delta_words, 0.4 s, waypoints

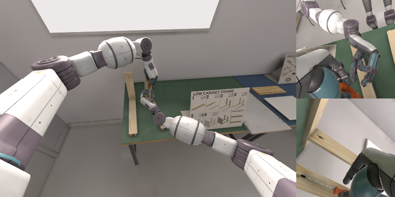R 6 558 617, 19 -13 97, -97 -18 16, 9, tips 21 37 153, 24 78 155, 8 54 93. L 12 481 646, -5 93 35, -61 -31 73, 14, tips 19 -40 152, 34 -73 154, 9 -77 154. Base. Head 2 46. Camera 1537, 0 72 70, 100 0 0

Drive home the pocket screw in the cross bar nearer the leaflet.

R up 1 tipaway 0 open 1t500500500i500500501m500499500 L right 8 up 1 away 2 tipaway 2 ccw 43 tipright 13 close 14t507473491i497511496m499515493 B500500500
